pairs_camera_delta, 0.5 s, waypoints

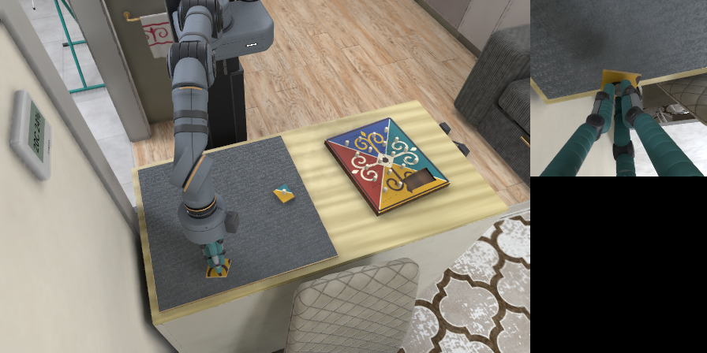R -116 210 881, 7 74 67, 67 -53 52, 11. Base. Camera 921, 0 -59 -81

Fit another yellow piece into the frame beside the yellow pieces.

position x=+0 y=+0 z=+0 rotation rx=-0.2 ry=-0.1 rz=+0.1 grip=-11 | base forward=+2 left=+129 turn_left=+0.2
